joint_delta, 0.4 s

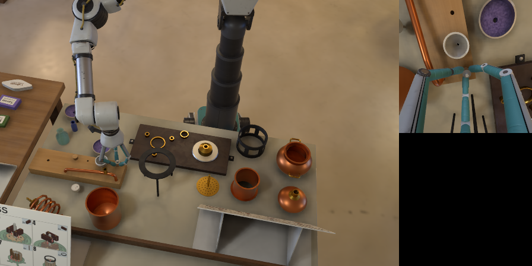R joints 42 63 -70 69 -102 61 59, 471 -474 61, 0 0 -100, -59 81 0, 13, tips 0 -10 198, 12 7 199, -13 7 199. Torso joints 487. Base. Camera 1340 -270 1365, -61 7 -79, 5 100 6

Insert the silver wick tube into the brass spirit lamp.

R529546512581500554535487t500509497i486493495m513492495 B500500500
